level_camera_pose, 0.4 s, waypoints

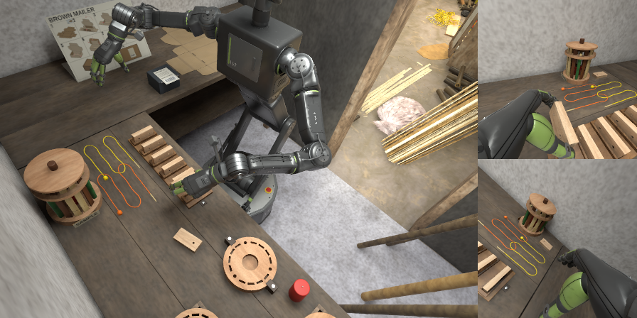R -406 733 958, 0 100 0, -64 0 -76, 96, tips 15 -12 123, 21 106 124, 4 106 125, -13 107 122, -28 104 102. L -104 874 593, -40 80 45, 76 2 65, 87, tips 15 5 125, 23 -98 126, 6 -97 125, -10 -42 56, -22 -42 51. Base. Camera 1001, 7 77 63, 100 -9 0
R398683490500600500436500424096t500500500i500500500m500500500r500500500l500500500 L474718398460580545576502565087t500500500i500500500m500500500r500500500l500500500 B500500500

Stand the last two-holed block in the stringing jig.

R398683489500600500436500424096 L480721402446560559574500567072t500486502i500506502m500508500l501501501
